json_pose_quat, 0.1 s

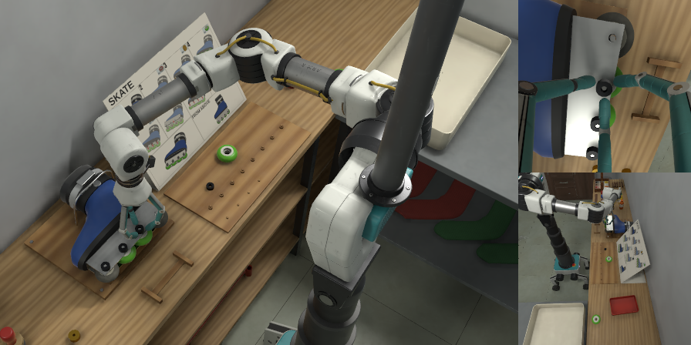R 497 88 99, 0 0 -100, -93 37 0, 27, tips 0 -20 199, 17 10 199, -17 10 199. Base. Camera -178 689 1487, 30 -52 -80, -84 -55 4
{"arm": {"position": [0.497, 0.088, 0.099], "rotation": [0.000, -0.562, 0.827, 0.000], "gripper": 0.027, "thumb": [0.000, -0.020, 0.199], "index": [0.017, 0.010, 0.199], "middle": [-0.017, 0.010, 0.199]}, "base": [0.000, 0.000, 0.000]}

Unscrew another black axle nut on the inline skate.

{"arm": {"rotation": [0.000, -0.271, 0.963, 0.000], "thumb": [0.000, -0.020, 0.200]}}
